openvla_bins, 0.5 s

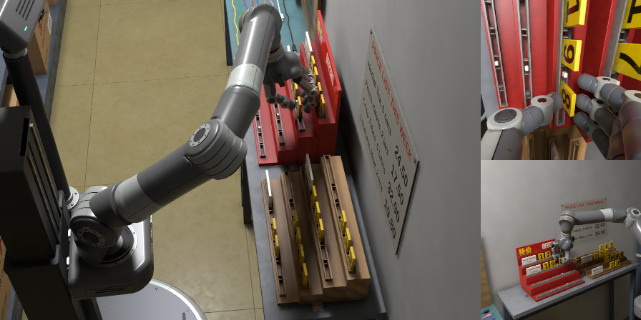R 143 -154 1911, 34 62 70, 94 -29 -20, 16, tips 0 -10 175, 30 31 178, 0 30 179, -30 31 178. Camera 1448, -2 -68 -73

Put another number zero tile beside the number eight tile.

128 120 114 128 128 128 26 128 128 128 128 128 128 128 129 127 128 128 128
